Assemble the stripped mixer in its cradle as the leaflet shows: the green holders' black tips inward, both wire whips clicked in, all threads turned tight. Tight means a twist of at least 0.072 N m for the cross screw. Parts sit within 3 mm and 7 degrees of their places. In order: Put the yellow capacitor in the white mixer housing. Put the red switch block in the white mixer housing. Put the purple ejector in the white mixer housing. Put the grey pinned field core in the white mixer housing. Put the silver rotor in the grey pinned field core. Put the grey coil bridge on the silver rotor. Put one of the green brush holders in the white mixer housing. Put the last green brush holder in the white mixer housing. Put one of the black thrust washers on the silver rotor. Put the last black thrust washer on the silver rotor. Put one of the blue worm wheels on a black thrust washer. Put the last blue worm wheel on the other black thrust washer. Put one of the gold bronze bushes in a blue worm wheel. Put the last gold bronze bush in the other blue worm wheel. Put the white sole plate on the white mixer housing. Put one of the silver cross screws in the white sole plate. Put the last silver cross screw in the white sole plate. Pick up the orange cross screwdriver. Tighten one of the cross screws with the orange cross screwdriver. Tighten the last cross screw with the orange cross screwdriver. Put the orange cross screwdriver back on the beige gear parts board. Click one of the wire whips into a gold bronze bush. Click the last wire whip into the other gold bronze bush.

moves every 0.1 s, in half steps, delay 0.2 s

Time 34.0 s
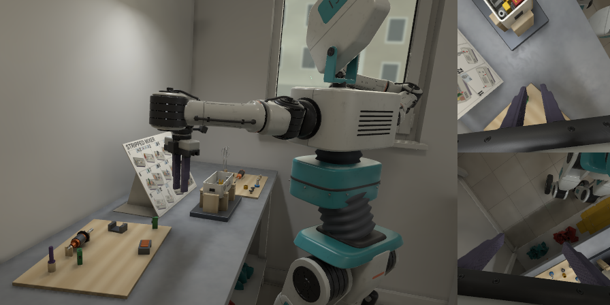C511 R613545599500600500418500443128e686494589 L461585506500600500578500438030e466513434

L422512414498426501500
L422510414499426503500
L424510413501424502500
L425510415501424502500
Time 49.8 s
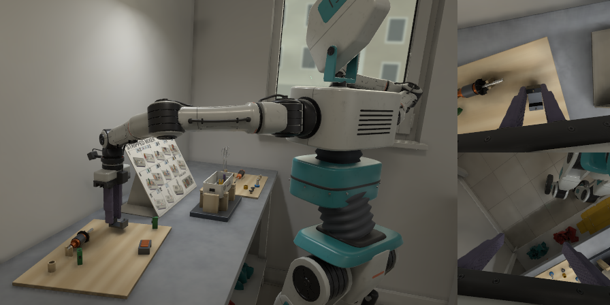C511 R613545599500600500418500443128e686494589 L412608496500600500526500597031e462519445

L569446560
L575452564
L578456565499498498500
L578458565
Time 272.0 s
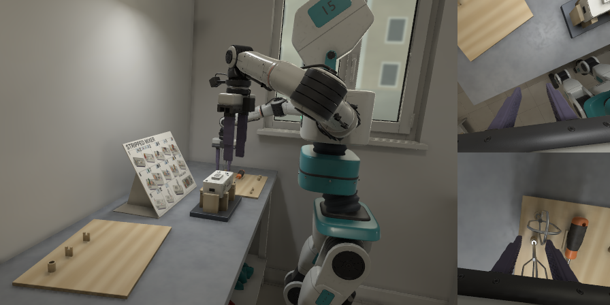C511 R498610679500600500597500475052e566517659 L506546468500600501551499586055e542499404

R501500496
hold
hold
hold
R500500500500500500460
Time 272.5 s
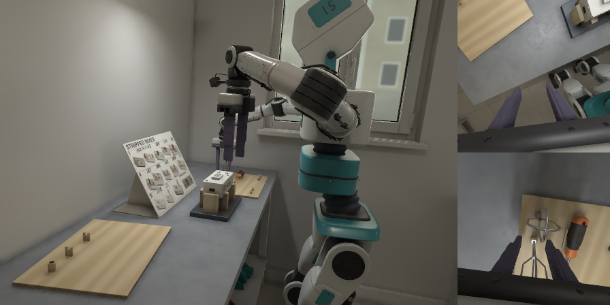C511 R498610679500600500597500475052e566517659 L506546468500600501551499586055e542499404

R500500500500500500460
R500500500500500500460
R500500500500500500460
R500500500500500500490
R500500500500500500490
R500490500500500500490
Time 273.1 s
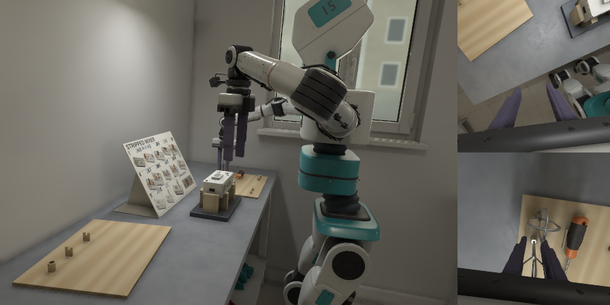C511 R498610679500600501597500475030e566517659 L506546468500600501551499586055e542499404

R500472500
R501452491500496500500
R501436477500490500500
R503438449500478500500
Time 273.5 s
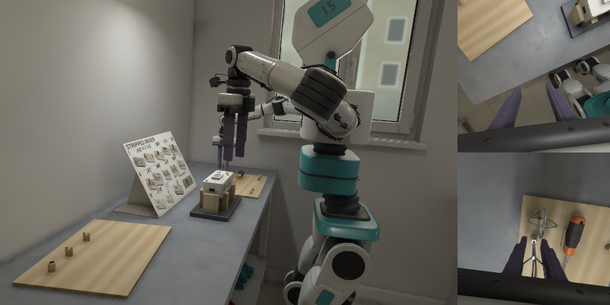C511 R498606678500600501597500476030e567516659 L506546468500600501551499586055e542499404

R505454418499464498500
R506466400499456498500
R506470393499454498500
R506470393497454499500e497482497
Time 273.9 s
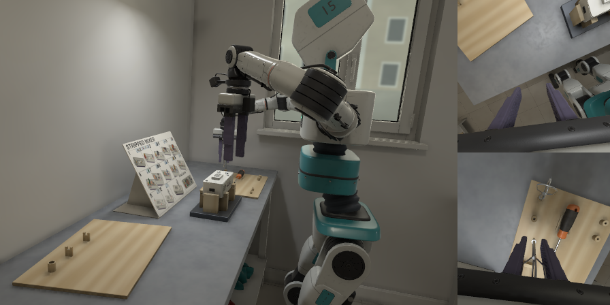C511 R499594665500600501600500496030e572510661 L506546468500600501551499586055e542499404

R505472391497452499500e489480493
R505472391497452499500e482480489
R505472391499454498500
R504470394499454498500
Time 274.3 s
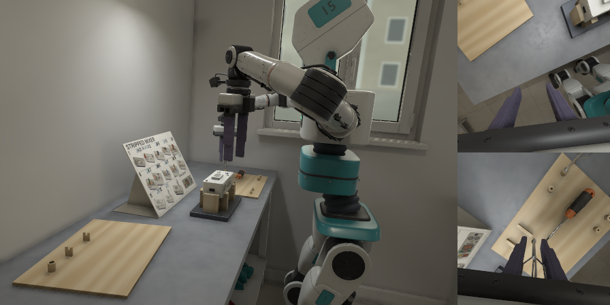C511 R500588641500600501595500532030e572506661 L506546468500600501551499586055e542499405

R504470394497452499500
R505470391497452499500
R506472393500454500500
R505472391498454501500e452476463
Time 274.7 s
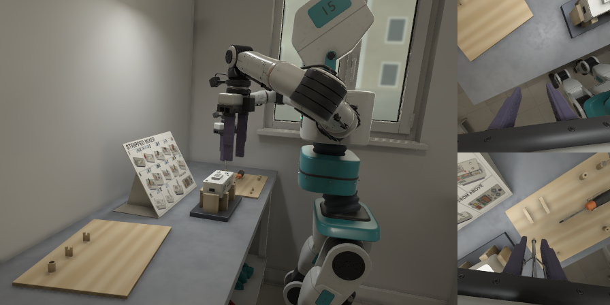C511 R501581618500600501577499563030e565502657 L506546468500600501551499586055e542499405

R505472391497452499500
R504478396497454499500
R503486398498456501500
R504492413500462500500
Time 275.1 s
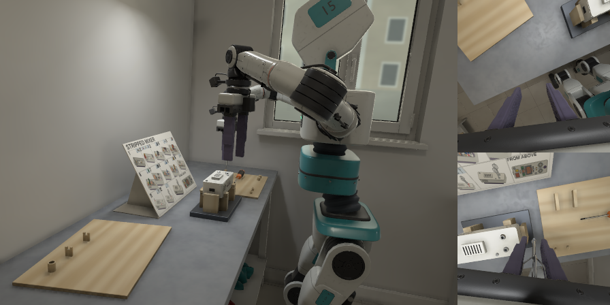C511 R502575594500600501550499587030e554498649 L506546468500600501551499586055e542499405

R503496436500472500500
R501500464498484501500
R500500487
R501500497
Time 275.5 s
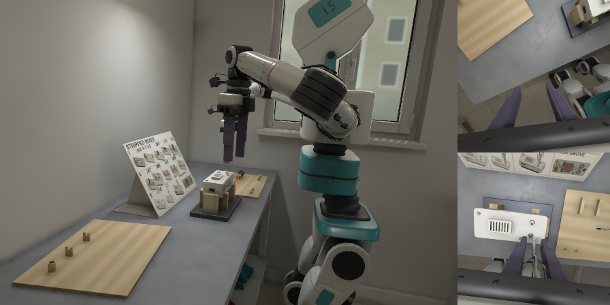C511 R503573577500600501526499597030e544496639 L506546468500600501551499586055e542499405

hold
hold
R499506498499500498500
R499514498
R499518498
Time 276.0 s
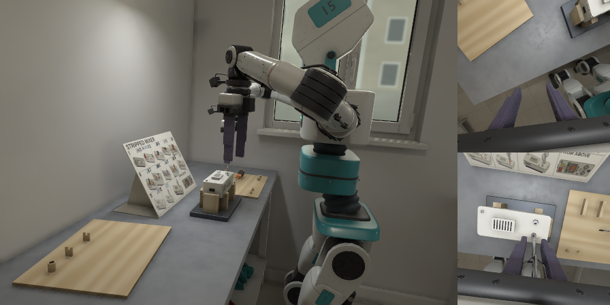C511 R503573576500600500525500597030e544496638 L506546468500600501551499586055e542499404

R500516500498500501500
R500514500
R498516501
R500518500
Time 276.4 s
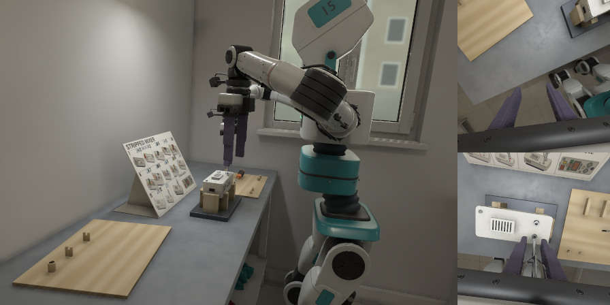C511 R503577576501600500525500597030e543498638 L506546468500600501551499586055e542499404

R500518500
R500512500
hold
hold
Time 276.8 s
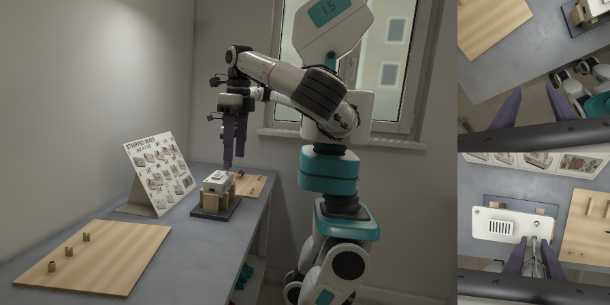C511 R503580576501600499525500597030e543500638 L506546468500600501551499586055e542499404

hold
R500508500
R500514500
R500518500
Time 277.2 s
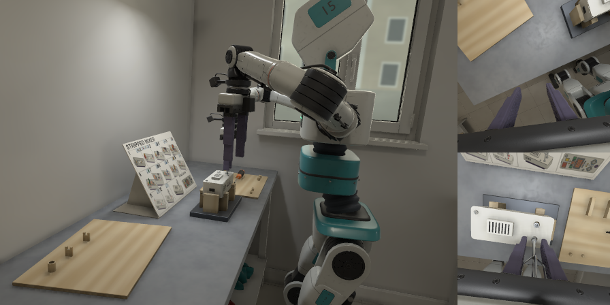C511 R503581576500600499525501597030e543500638 L506546468500600501551499586055e542499404

R500518500
R500522500e497502497
R502526499
R502526499
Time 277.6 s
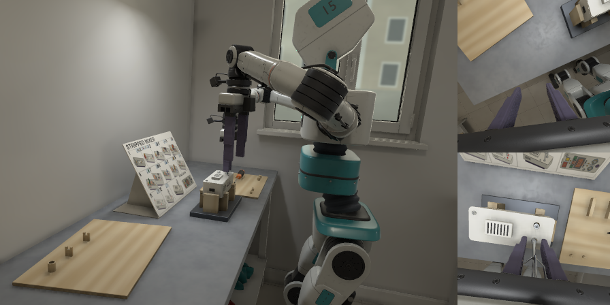C511 R503583576500600500525500597031e542501638 L506546468500600501551499586055e542499404

R503526501
hold
hold
R503518501
R503510501
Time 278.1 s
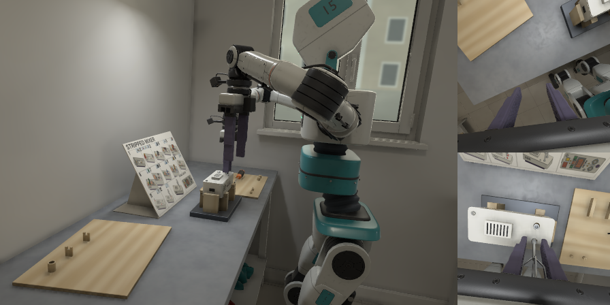C511 R502583576499600500525500597030e542500638 L506546468500600501551499586055e542499404

R502504499
R502496499
R502492499
R502490499
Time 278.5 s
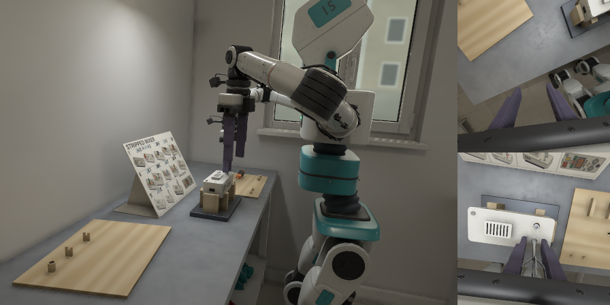C511 R502583576500600500525500597030e542501638 L506546468500600501551499586055e542499404

R502492499
hold
hold
R500496500
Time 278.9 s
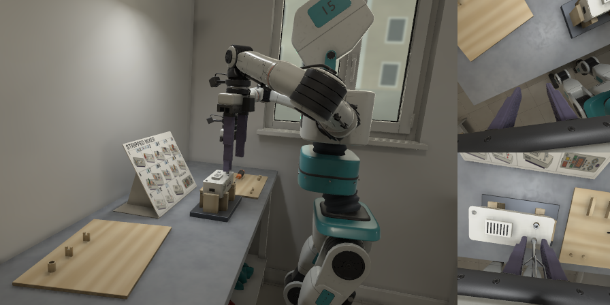C511 R503582576500600499525500597030e543500638 L506546468500600501551499586055e542499404

hold
R500502500
R500508500
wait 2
R500502500
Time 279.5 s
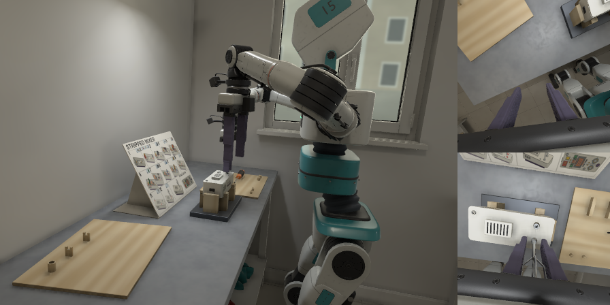C511 R503583576500600500525500597030e543500638 L506546468500600501551499586055e542498404

hold
hold
hold
R500500500500500500515
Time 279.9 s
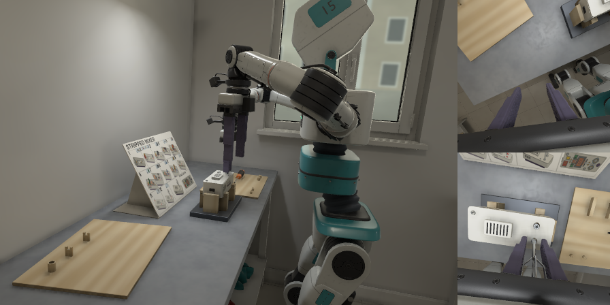C511 R503583576500600499525500597030e542501638 L506546468500600501551499586055e542499404

hold
hold
hold
R500492500
R500476500
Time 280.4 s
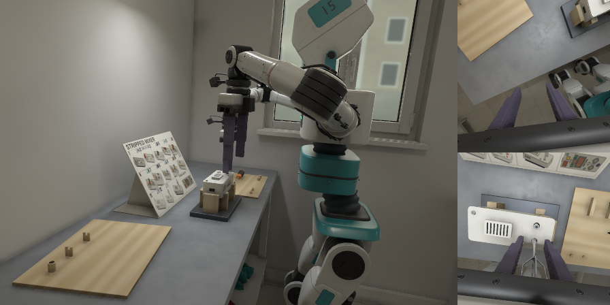C511 R503583576500600500525500597045e542501638 L506546468500600501551499586055e542499404

R500458500
R500446500
R500440500
R500436500
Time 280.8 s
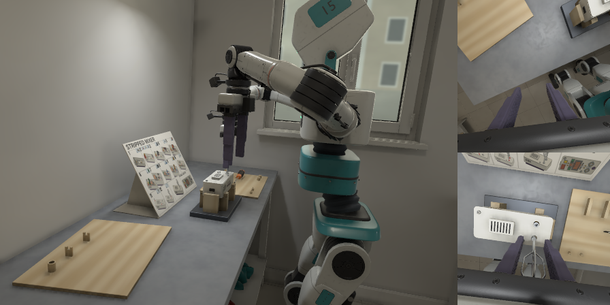C511 R503577576500600499525500597045e543498638 L506546468500600501551499586055e542499404

R500436500
R499436498
R500436500
R500436500
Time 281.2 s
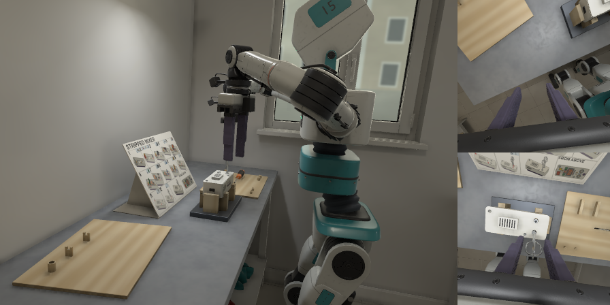C511 R503563576500600499525501597045e545493638 L506546468500600501551499586055e542499404

R500444500
R500454500
R500470500e506480494
R500486500
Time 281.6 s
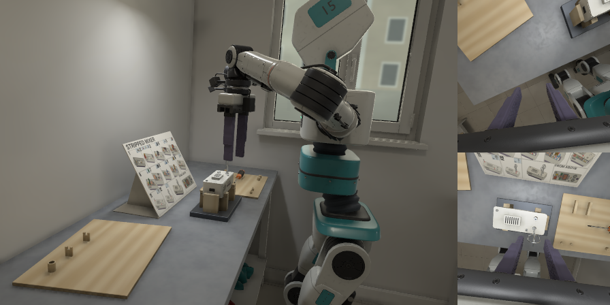C511 R503550576500600499525501597045e547487637 L506546468500600501551499586055e542499404

hold
hold
hold
R498498520501506502506
R499496542503516501500
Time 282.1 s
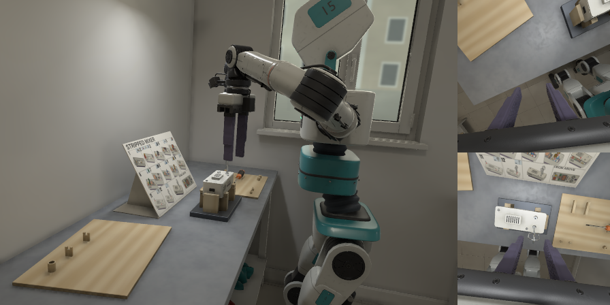C511 R503547576500600499525500597045e548484636 L506546468500600501551499586055e542499404

R500498571502528499500
R498506593500536500500
R498516606500540500500
R500522611500542500500
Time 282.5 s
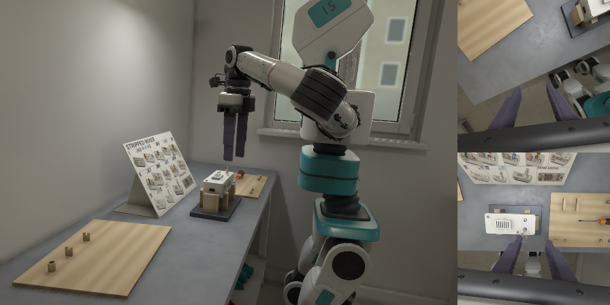C511 R502546587500600500540500592051e552485641 L506546468500600501551499586055e542499404

R500526611500542500500
R498528612502542499500
R497528610502542499500e546518532
R499526609502542499500
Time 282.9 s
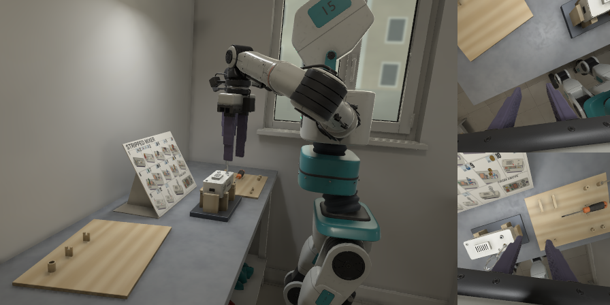C511 R502551612500600500566500575051e563491653 L506546468500600501551499586055e542499404

R500526611503542501500
R500528611501542502500
R497528610500542500500
R497528610502542499500
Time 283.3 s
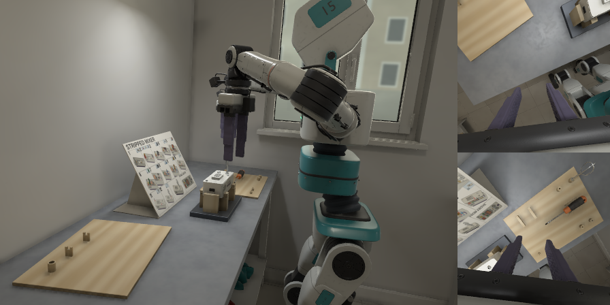C511 R502558636500600500587500550051e572496659 L506546468500600501551499586055e542499404

R497528610502542499500
R498528612503540501500e506508504
R500528611503540501500
R497526610503542501500
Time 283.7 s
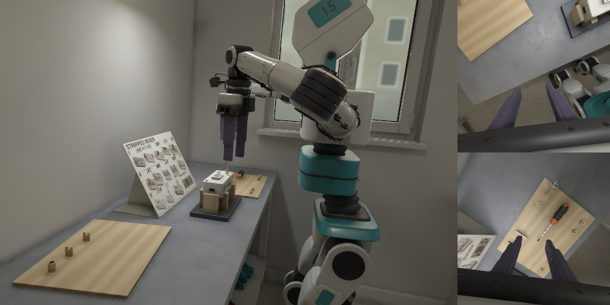C511 R502564660500600500598500519051e576500662 L506546468500600501551499586055e542499404

R498526606500540500500
R498524597501536502500
R497518575503528501500
R495512550503520501500
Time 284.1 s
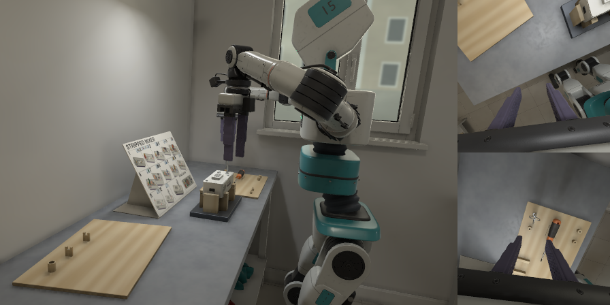C511 R502570684500600499599499488051e574503661 L506546468500600501551499586055e542499404

R495506525503510501500
hold
hold
hold
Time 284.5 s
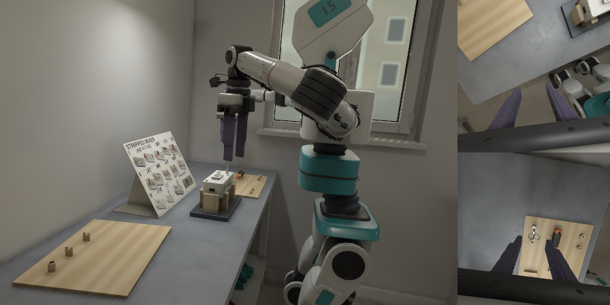C511 R502572694500600500597500476051e568505659 L506546468500600501551499586055e542499404

R499516496
R501534496
R501554497499502498500
R499566498
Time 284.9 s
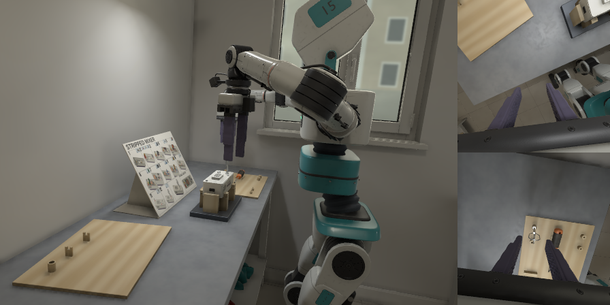C511 R502573693500600500597500476051e569505659 L506546468500600501551499586055e542499404

R497574499500500500500
R498574501
R500574500
R500572500
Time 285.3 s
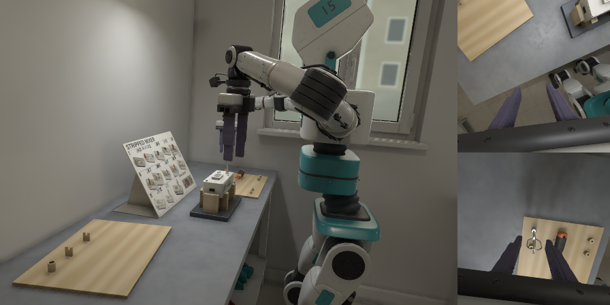C511 R502589693501600500597499475051e568511660 L506546468500600501551499586055e542499404

R501568502
R501558502
R500542500
R500526500
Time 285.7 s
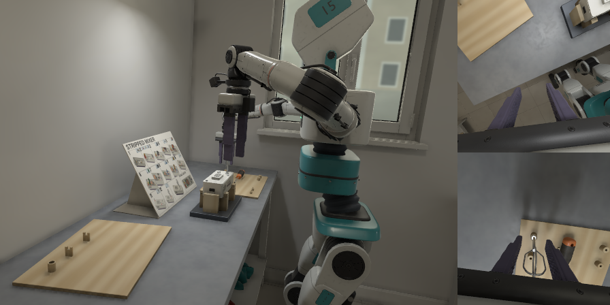C511 R502605693501600500597499475051e566518658 L506546468500600501551499586055e542499404

R500514500
hold
hold
hold
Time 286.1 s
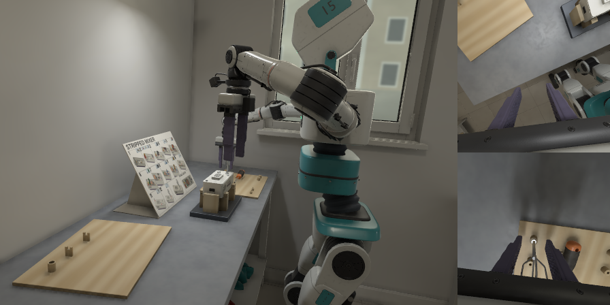C511 R502610693500600500597500475051e564521658 L506546468500600501551499586055e542499404

R500498500500500500460
R500500500500500500460
R500500500500500500460
hold
R500500500500500500460
R500500500500500500490
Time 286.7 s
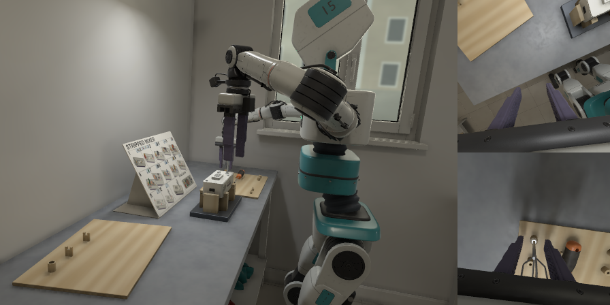C511 R502610693500600500597500476035e564521658 L506546468500600501551499586055e542499404

R500490500500500500490
R500470500500500500490
R499450490500496500500e516466510
R495436472500488500500
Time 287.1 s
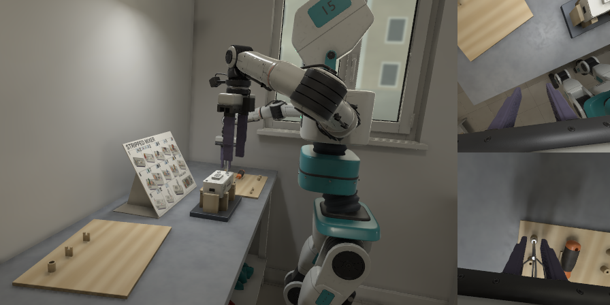C511 R502608693500600500597500476030e565521658 L506546468500600501551499586055e542499404

R489442445500478500500
R485460413499466498500
R481474395499458498500
R479478389497456499500
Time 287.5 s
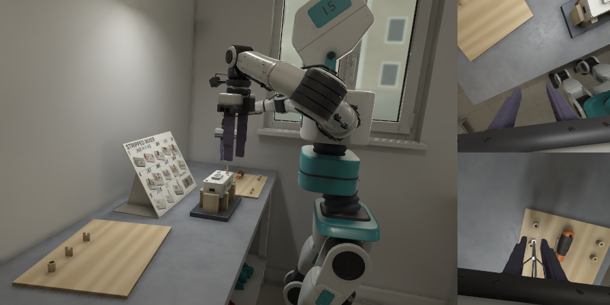C511 R500596684500600501599500488030e569513660 L506546468500600501551499586055e542499405

R479478389497456499500
R479478389498456501500
R479480389498456501500e477478486
R479478389500454500500e467480481
